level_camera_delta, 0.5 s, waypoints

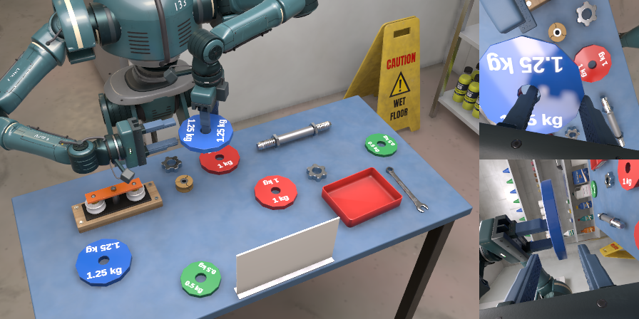R -162 829 959, 91 1 41, 0 100 -1, 50. L -70 823 996, 1 100 1, 26 -1 97, 54. Base. Camera 1056, 0 69 72, 100 0 0

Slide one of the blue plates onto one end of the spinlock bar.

R500500501 L508499542499481501480 B500500500
